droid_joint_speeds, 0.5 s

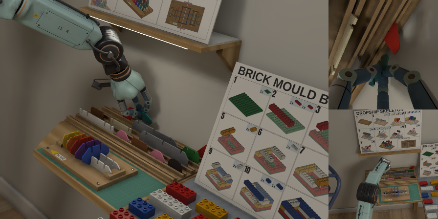R joints -11 20 83 15 32 -31, 664 163 823, 48 27 -83, 72 41 55, 0, tips 0 -10 145, 4 2 145, -5 2 145. Torso joints 23. Base. Camera 338 -958 1322, 31 87 -39, 95 -29 10

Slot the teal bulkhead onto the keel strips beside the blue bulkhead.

[0.14, -0.17, 0.03, 0.02, 0.32, -0.68, 0.69, 0.000, 0.000, -0.002, 0.000, 0.000, 0.000, 0.000, 0.000, 0.000, 0.000, 0.000, 0.000, 0.000]
